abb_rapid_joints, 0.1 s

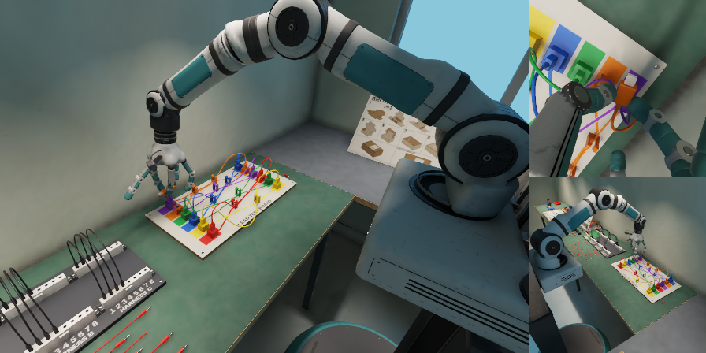R joints -6 61 65 9 54 26, 735 98 882, -1 12 -99, 90 -43 -6, 55, tips 0 -15 149, 112 -36 129, 13 10 147, -44 61 147, -54 -18 147. Torso joints 735. Base. Camera 162 532 1367, 41 -74 -54, -85 -52 7
MoveAbsJ [-5.7,60.8,65.2,8.6,53.7,26.3], vmax, fine, tool0;
g_MoveTo 55.2;
Set_thumb [0.0,-15.0,148.6];
Set_index [112.0,-36.4,129.2];
Set_middle [13.3,9.7,147.0];
Set_ring [-44.2,61.0,146.6];
Set_little [-54.3,-17.5,146.8];
Set_torso [735.2];
Set_base [0.0,0.0,0.0];

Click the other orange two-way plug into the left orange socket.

MoveAbsJ [-6.9,62.9,65.4,3.3,51.7,30.0], vmax, fine, tool0;
g_MoveTo 39.8;
Set_thumb [0.0,-10.4,146.7];
Set_index [111.1,-35.6,129.8];
Set_middle [10.3,3.6,143.8];
Set_ring [-44.2,61.3,146.5];
Set_little [-54.2,-17.4,146.8];
